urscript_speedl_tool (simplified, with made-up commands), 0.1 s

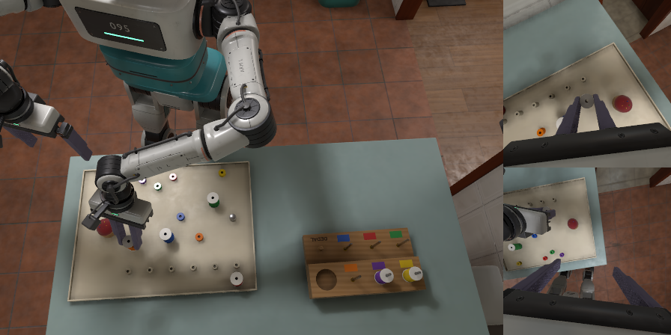R -443 787 378, 0 100 0, -97 0 25, 128. L -307 955 197, -10 94 -33, -96 0 29, 31. Base. Camera 1030, 0 92 38, 100 0 0

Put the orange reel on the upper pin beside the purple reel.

right: speedl(in_tool([0.000, 0.000, 0.000, 0.00, 0.00, 0.00]), a=5)
right: rq_move(0)
left: speedl(in_tool([0.008, -0.223, -0.098, 0.13, 0.02, -0.30]), a=5)
left: rq_move(203)
set_base([0.000, 0.000, 0.00])
